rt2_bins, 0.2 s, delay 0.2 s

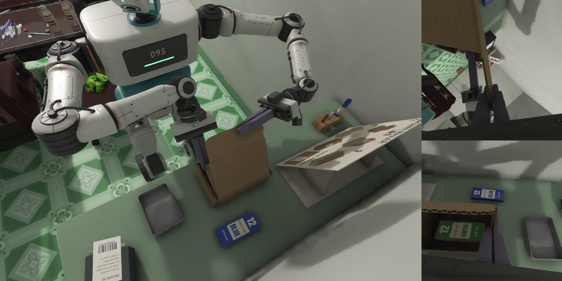R 470 -5 142, 60 -2 -80, -11 -99 -5, 2. L 464 113 260, 5 -99 -11, 82 -2 57, 7. Base. Camera 720 -167 792, -43 29 -86, 50 87 5

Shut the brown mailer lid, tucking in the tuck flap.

0 128 128 128 128 128 128 255 128 128 128 128 128 128 255 128 128 128
